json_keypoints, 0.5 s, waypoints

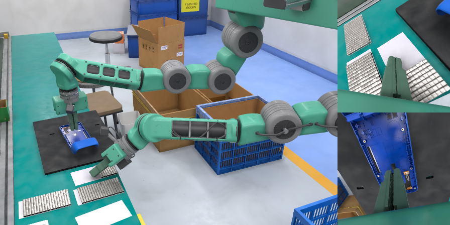R 524 -566 25, 0 0 -100, 96 -27 0, 3. L 614 -321 7, 66 -43 -62, -74 -49 -45, 0. Base. Camera 1028 444 664, -62 -63 -46, -72 70 1
{"right": {"points": [523.8, -565.2, 145.3, 512.3, -562.4, 25.3, 534.8, -568.6, 25.3]}, "left": {"points": [535.0, -269.7, 81.3, 606.9, -325.6, 2.6, 621.7, -315.8, 11.6]}, "base": [0.0, 0.0, 0.000]}

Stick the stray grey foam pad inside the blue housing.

{"right": {"points": [525.6, -562.1, 134.9, 515.7, -559.6, 14.9, 535.0, -565.0, 14.9]}, "left": {"points": [534.1, -267.8, 73.9, 604.7, -323.6, -6.2, 619.7, -313.7, 2.6]}, "base": [0.1, 0.4, 0.000]}
